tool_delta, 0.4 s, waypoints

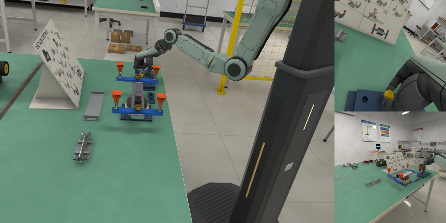R -62 583 1414, -5 100 1, -92 -5 38, 6, tips 19 39 148, 21 75 150, 8 53 85, -14 49 75. Base. Camera 1432, 6 48 87, 99 -11 0

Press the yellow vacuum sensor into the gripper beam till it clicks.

R500501486501499500494t501508498i501493498m500500493r500501495 B500500499
